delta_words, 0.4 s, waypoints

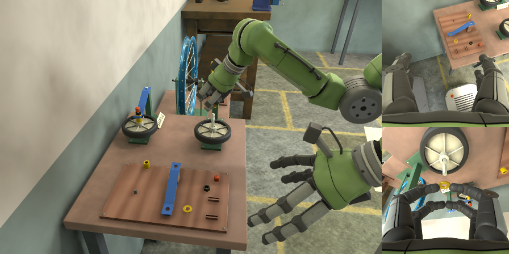R 48 428 764, -39 87 30, -61 0 -79, 16, tips 18 -17 131, 18 15 131, -18 7 129, -18 -8 129. L 137 376 338, -65 70 28, 44 5 90, 126, tips 18 74 147, 18 -74 147, -18 -74 147, -18 74 147. Base. Camera 1333, -1 56 83, 100 1 0

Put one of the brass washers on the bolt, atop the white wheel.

R right 1 down 5 tipaway 0 close 14t500504498i500494497m500500500r500500500 L right 0 tipaway 0 B500500500
